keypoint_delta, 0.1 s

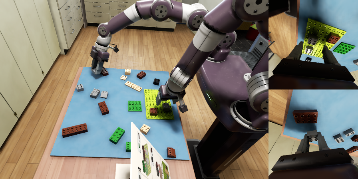R -172 557 724, -26 94 -22, 68 2 -74, 31. L 185 550 511, 0 94 33, -99 4 -12, 67. Base. Camera 1495, 5 69 72, 100 -7 0

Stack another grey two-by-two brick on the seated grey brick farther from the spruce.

R549484482509500483502500505 L475488500494512469514490524 B500500500
